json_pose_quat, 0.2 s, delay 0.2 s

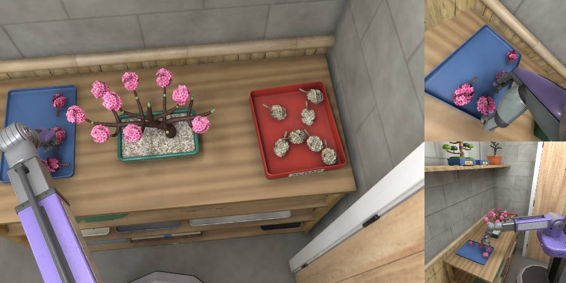R 654 76 819, -28 11 -95, 88 -36 -31, 71, tips 14 5 122, 24 90 122, 6 90 123, -8 31 78, -18 32 70. Base. Camera 9 -212 2053, 36 -15 -92, -39 -92 0
{"arm": {"position": [0.654, 0.076, 0.819], "rotation": [0.128, -0.819, -0.552, 0.087], "gripper": 0.071, "thumb": [0.014, 0.005, 0.122], "index": [0.024, 0.090, 0.122], "middle": [0.006, 0.090, 0.123], "ring": [-0.008, 0.031, 0.078], "little": [-0.018, 0.032, 0.070]}, "base": [0.000, 0.000, 0.000]}

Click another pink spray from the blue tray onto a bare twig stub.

{"arm": {"position": [0.649, 0.079, 0.782], "gripper": 0.057, "thumb": [0.015, 0.010, 0.122], "index": [0.023, 0.080, 0.123], "middle": [0.006, 0.083, 0.123], "little": [-0.018, 0.032, 0.071]}}
